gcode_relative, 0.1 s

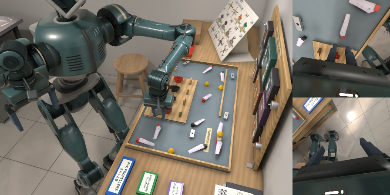R 281 -303 1059, 0 0 -100, 4 -100 0, 110. L 408 108 847, -9 15 -98, -88 -47 1, 26. Base. Camera 910 -468 1589, -54 54 -65, 72 69 -3

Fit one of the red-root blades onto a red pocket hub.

T2 G91 G1 X0.1 Y-0.9 Z-2.0
